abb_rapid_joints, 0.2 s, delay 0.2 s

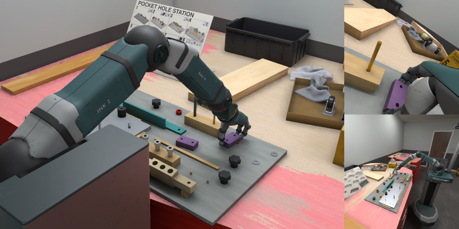R joints 93 59 76 7 16, 42 -710 33, 16 -5 -99, -27 -96 0, 60, tips 16 10 125, 24 83 125, 7 86 125. Torso joints 753. Base. Camera -520 300 779, 54 -68 -50, -78 -63 1
MoveAbsJ [93.4,58.9,76.0,7.0,15.7], vmax, fine, tool0;
g_MoveTo 60.0;
Set_thumb [15.8,9.9,124.5];
Set_index [24.2,83.4,125.3];
Set_middle [6.9,86.3,125.2];
Set_torso [752.6];
Set_base [0.0,0.0,0.0];

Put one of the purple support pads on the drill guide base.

MoveAbsJ [93.5,57.7,76.8,7.5,15.5], vmax, fine, tool0;
g_MoveTo 44.8;
Set_thumb [15.8,31.0,121.5];
Set_index [23.6,75.8,124.7];
Set_middle [6.0,74.2,123.5];
